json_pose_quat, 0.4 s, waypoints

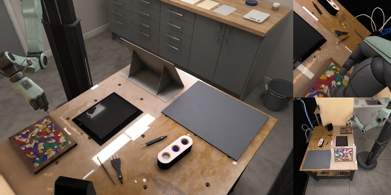R 585 285 188, 2 3 -100, 34 94 3, 18, tips 19 30 149, 20 81 150, 8 53 89, -13 49 79. Base. Camera 1226 998 1027, -69 -19 -69, -27 96 0
{"arm": {"position": [0.585, 0.285, 0.188], "rotation": [0.008, 0.172, 0.985, 0.016], "gripper": 0.018, "thumb": [0.019, 0.030, 0.149], "index": [0.020, 0.081, 0.150], "middle": [0.008, 0.053, 0.089], "ring": [-0.013, 0.049, 0.079]}, "base": [0.000, 0.000, 0.000]}

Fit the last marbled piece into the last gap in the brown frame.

{"arm": {"position": [0.561, 0.280, 0.202], "rotation": [0.004, 0.206, 0.979, 0.013], "thumb": [0.020, 0.030, 0.149], "index": [0.020, 0.082, 0.150]}}
